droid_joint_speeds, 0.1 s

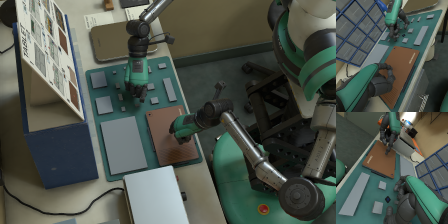R joints 67 45 -76 87 98 -53 -51, 511 -116 18, 0 1 -100, 18 98 0, 27, tips 16 18 107, 16 76 108, 7 44 74, -10 40 66, -22 39 60. L joints 54 54 -72 128 38 -70 49, 393 97 43, -13 6 -99, -90 42 14, 0, tips 32 -78 95, 29 -110 122, 5 -41 64, -10 -38 59, -22 -37 55. Torso joints 229. Base. Camera 604 914 1370, -10 -57 -82, -99 15 1

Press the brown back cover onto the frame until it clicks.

[0.00, 0.00, 0.00, 0.01, 0.00, 0.00, 0.00, 0.72, 0.000, 0.000, 0.000, 0.000, 0.000, 0.000, 0.000, 0.000, 0.000, 0.000, 0.000, 0.000, 0.000, 0.000, 0.000, -0.07, 0.00, -0.04, -0.04, -0.09, 0.07, 0.01, 1.00, 0.000, 0.000, 0.000, 0.000, 0.000, 0.000, 0.000, 0.000, 0.000, 0.000, 0.000, 0.000, 0.000, 0.000, 0.000, 0.000, 0.000, 0.000, 0.00]
